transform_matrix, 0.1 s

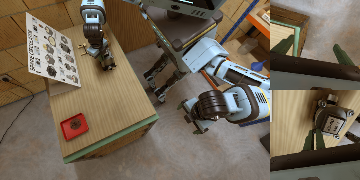R 512 -75 147, -1 0 -100, -88 -47 0, 8. L 306 463 231, 0 0 -100, 0 100 0, 110. Base. Camera 589 470 838, -21 -36 -91, -89 46 3
right matrix: 0.473 -0.881 -0.007 0.512 -0.881 -0.474 0.005 -0.075 -0.008 0.004 -1.000 0.147; gripper: 0.008
left matrix: -1.000 0.000 0.002 0.306 0.000 1.000 0.000 0.463 -0.002 0.000 -1.000 0.231; gripper: 0.110
base: 0.000 0.000 0.000

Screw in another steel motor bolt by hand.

right matrix: 0.584 -0.811 -0.008 0.512 -0.811 -0.585 -0.001 -0.075 -0.003 0.007 -1.000 0.147; gripper: 0.023
left matrix: -1.000 0.000 0.002 0.307 0.000 1.000 0.000 0.463 -0.002 0.000 -1.000 0.231
